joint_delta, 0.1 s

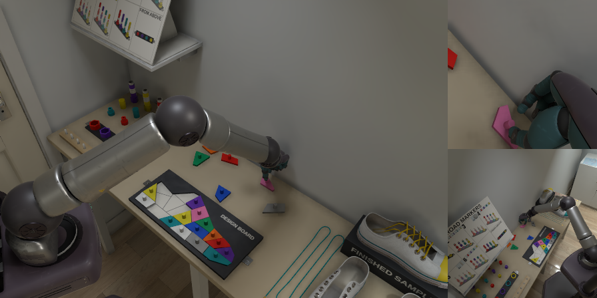R joints 7 64 16 71 30 20 -70, 702 108 50, 0 0 -100, 77 64 0, 11, tips 15 29 124, 15 65 126, 6 44 75, -10 41 66, -21 39 59. Torso joints 726. Camera 208 -582 955, 31 65 -69, 90 -43 1

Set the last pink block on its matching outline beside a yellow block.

R501503501499500499498499t500500500i500500500m500500500r500500500l500500500
